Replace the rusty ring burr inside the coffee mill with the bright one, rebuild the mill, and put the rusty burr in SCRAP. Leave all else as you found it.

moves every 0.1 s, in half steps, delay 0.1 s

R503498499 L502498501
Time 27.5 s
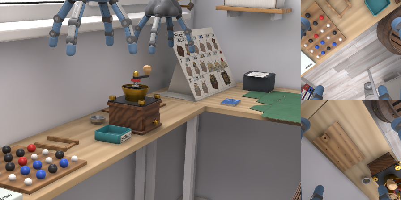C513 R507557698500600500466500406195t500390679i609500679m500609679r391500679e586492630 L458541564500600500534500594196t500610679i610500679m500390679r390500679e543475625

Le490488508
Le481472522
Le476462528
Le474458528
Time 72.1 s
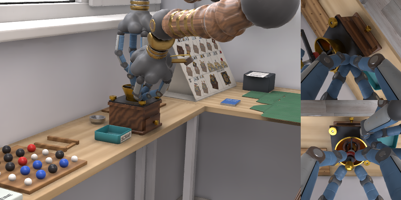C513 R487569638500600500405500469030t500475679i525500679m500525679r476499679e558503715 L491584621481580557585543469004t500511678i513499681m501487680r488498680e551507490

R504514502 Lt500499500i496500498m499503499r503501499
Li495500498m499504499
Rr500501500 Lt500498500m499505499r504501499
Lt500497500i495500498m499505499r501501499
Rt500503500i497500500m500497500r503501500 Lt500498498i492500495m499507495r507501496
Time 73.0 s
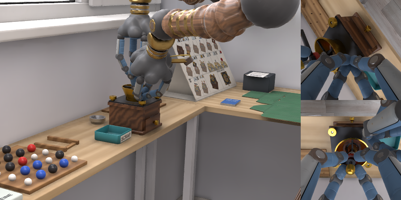C513 R487570639500600500405500469020t500480679i521500679m500520679r479499680e559504714 L491584621481580557585543469000t500509677i511500679m501491678r490499679e551507490

Rt500505500i494500500m500494500r507501499 Lt500477484i462500471m499536473r537501472
Rt500505500i494500500m500498499r508501499
Rt500505500i494500500r508501499
Rt500505500i494500500r508501499
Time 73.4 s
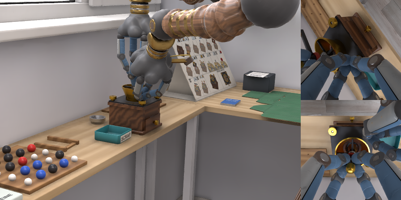C513 R487570639500600500405500469010t500487679i514500680m500516679r485500680e558504715 L491584621481580557585543469000t500508677i510500679m501491679r490499679e551507490

Rt500506500i498500499r508500499 Lt500483488i470499478m500528479r529501479
Rt500507496i488500493m500489494r512500493 Lt500489493i478499486m500520487r521502487
Rt500519486i470500478m500470480r530499478 Lt500495497i487499493m500511493r512502493
Rt500529476i456499462m499455464r544499461 Lt500499499i494500497m499503497r504501497
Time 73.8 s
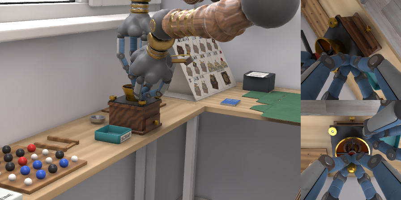C513 R487569639500600500405500469007t500490679i512501679m501516679r488501680e558504714 L491584621481580557585543469000t500509678i511500680m501491679r490500679e551507490

Rt500530475i453500457m499454460r546499458 Lt500499499i494500497m499503497
Rr544500460 Li494500496
Rt500527478i454503457r542500462 Lt500489493i481500488m499517489r518501489
Ri454502458 Lt500480487i468500477m499530479r531501478
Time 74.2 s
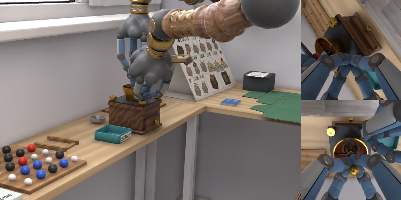C513 R487570638500600499405499469001t500494676i511498679m503514678r491501677e559504715 L491584621481580557585543469001t500510678i511500680m501489678r489500679e551507490

Rm496454460 Lt500476483i462500471m499536473r537501472
Lt500477484m499535474
Rt500525480i456502461m496457464r540499466
Rt500520485i462502470m496463472r533499474
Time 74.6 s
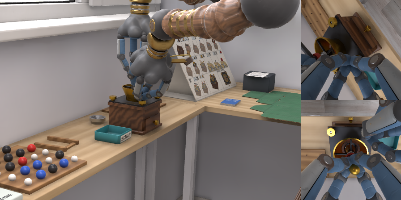C513 R487570638500600499405499469001t500494676i511498679m503514678r491501677e559504715 L491584621481580557585543469000t500509677i510501679m501491677r490500678e551507490

Rt500515489i469502477m495470479r526499481 Lr536500473
R505494504498500499500t500510494i477502485m495477486r518499489 Lt500476485i462499472m499534474
R503490503495500502500t500505497i485502491m495485492r510499494 Lt500482489i470499479m500527481r529501480
R503486503492500503500t500503498i489502493m495489494r507500496 Lt500488493i478499486m500519488r521500487
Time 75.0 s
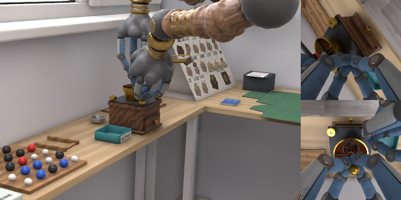C513 R487570639499600497405498469002t500492677i510497679m501514678r490500678e561505716 L491584621481580557585543469000t500508678i510500680m501491678r490499679e551507490

R503482503492500503500t500503498i492503495m496491495r506501496 Lt500495496i487499492m500510494r512500493
R502480501492500503500t500499501i496502498m497495498r503501499 Lt500500499i495498497m499503498r504500498
R502482501492500503500t500498501i498502499m500497498r502502499
R503484503491500505500m502497498 Li494499497r505500497
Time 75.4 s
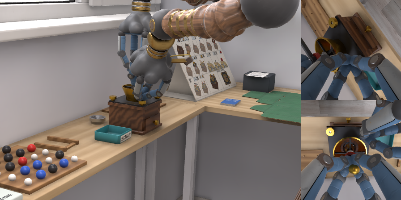C513 R487567639497600491405495469005t500491678i510498679m497515679r488499679e564506718 L491584621481580557585543469002t500511678i512500680m501489679r489500680e551506490

R503484503491500505500m503497498
R501486503493500501500r504501498 Lm499504497
R501486503496500500500m501498499 Lr505501497
R502484501 Li494499496
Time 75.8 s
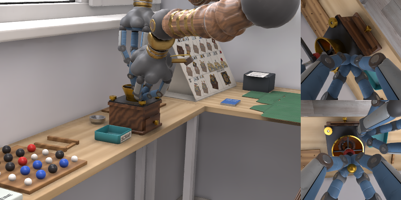C513 R486564639495599485405491470005t500489678i511500679m500514678r489500679e566507719 L491584621481580557585543469003t500511678i512500680m501489678r489499679e551506490

R502482501 Lt500494497i488499493m499510495r511501494
R502482501t500504501i495500500m500497501r500499500 Lt500485491i474499483m499524485r524501484
R502482501 Lt500476484i463500472m499535474r536501473
Rt500505500m500496501 Li463500472m500535474r536500473
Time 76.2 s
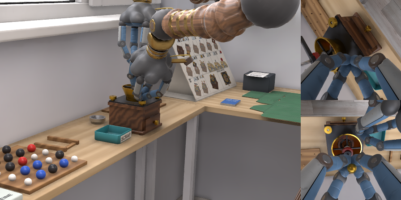C513 R486560639495599485405491470005t500489680i511501681m500514680r487500680e565506720 L491584621481580557585543469000t500509677i510500679m500491677r490500679e551507490

Rm500493499r502500499 Lt500477484r536500473
Rt500505498m500492499
Rt500506497i491499496m500494497r505499498 Li463500472
R504496502r505499497 L504496502
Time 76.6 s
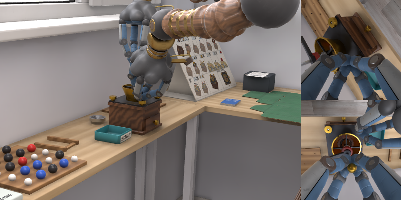C513 R486560639495599485405491470002t500490681i511501682m499512681r487501680e565506720 L491584621481580557585543469000t500509677i510500679m501491678r490500679e551507490

R504488502t500507497i490499497m501494496r506499497 L504484502t500480486i466500475m499531477r533501476
R505478504t500506497i491499495 L502472501t500485491i474500483m498523485r525501484
R511470518501500498500e496486518 L502466501t500492495i483499490m498514491r516501490
R520470538502500496500 L501464498497502501500t500495496i488499493m499509494r511502493
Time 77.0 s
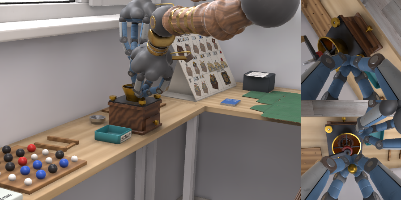C513 R487556640496599486405491470002t500491681i511501682m499512681r487501680e565504722 L491579621481580557585543469000t500509678i511500680m500491678r490500679e551506489

R529486551503500495500 L485458484482514505500t500500497i494498495m499503496r505502495
R535504558503498495500 L470450469467528509500t500508499i506498498m499493499r494502498
R534516560503498495500 L455452455463536509500t500513501i513498500m499485501r487502500
R533524557503500495500e538504527 L446458446462538507500t500512502i513498501r487501501
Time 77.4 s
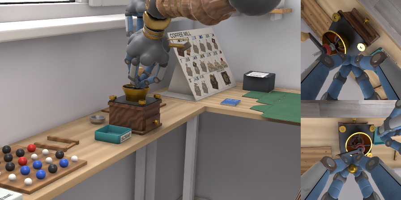C513 R494556653499599487405495469002t500491680i511501681m500512680r487501680e573505728 L485570614485589543575539446012t500517677i515499678m499485677r485502677e533494487

R533528553503500495500e537502526 L442462440463538505500i510500502m500490502
R532528555503500495500 L442466440463538503500i504501501r496499501
R533530553503500495500 L444468441464540501500t500500501m500499500r500499500
R533534553504500495500 L445470444464540497500t500499500i499501499m501501500
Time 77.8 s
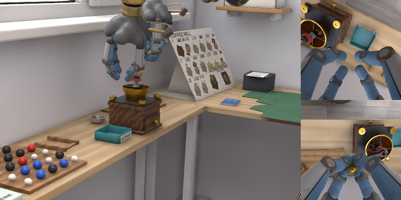C513 R500562663502599489405499469002t500491680i511501681m500512680r487501680e582507734 L474563601492597523557524421029t500524679i524499680m499476679r476502679e510472488

R531538552 L451478453465540495500r501499500
R530540549502500496500 L463484465469536495500
R529540547503500495500 L482490481482520496500m500501500r501499500
R527542546e526498516 L496494494492506498500
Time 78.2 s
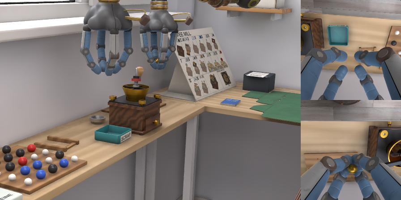C513 R507572676506599491405502469002t500491680i511501681m500512680r487501680e592508737 L464559590500600501532501405027t500523679i523500679m500477679r476501679e497458495

R526546543503500497500 L503498499t500499500i499500500m500501500
R527548541503500497500
R524550538502500496500 Lr501500500
R521552536502500496500
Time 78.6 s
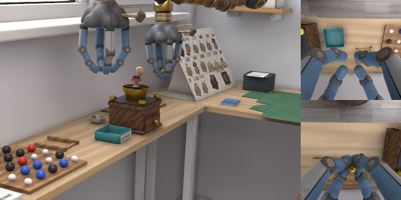C513 R512583685508599492405505469002t500491680i511501681m500512680r487501680e599509740 L464559590500600499531499405025t500522679i522500679m500478679r477500679e496458496

R519556531502500496500
R518560528
R514562522503500499500
R512560517503498499500
